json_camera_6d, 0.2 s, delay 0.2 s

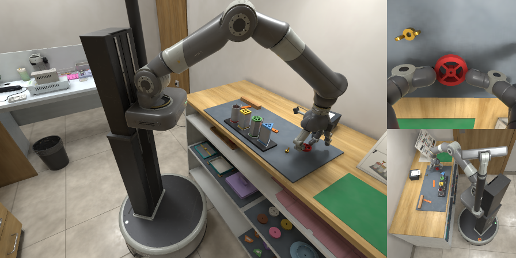R 493 76 839, 4 81 58, 89 -30 35, 36, tips 0 -32 158, 30 96 176, 0 28 160, -30 101 174. Base. Camera 605, -2 -82 -58
{"arm": {"position": [0.493, 0.076, 0.839], "rotation": [-0.460, -0.498, 0.735, 0.887, -0.298, 0.353], "gripper": 0.036, "thumb": [0.000, -0.032, 0.158], "index": [0.030, 0.096, 0.176], "middle": [0.000, 0.028, 0.160], "ring": [-0.030, 0.101, 0.174]}, "base": [0.000, 0.000, 0.000]}

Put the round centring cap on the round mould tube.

{"arm": {"position": [0.434, -0.020, 0.832], "rotation": [-0.331, -0.531, 0.780, 0.943, -0.224, 0.248], "gripper": 0.022, "thumb": [0.000, -0.025, 0.155], "index": [0.030, 0.094, 0.176], "middle": [0.000, 0.018, 0.156], "ring": [-0.030, 0.096, 0.176]}, "base": [0.000, 0.000, 0.000]}
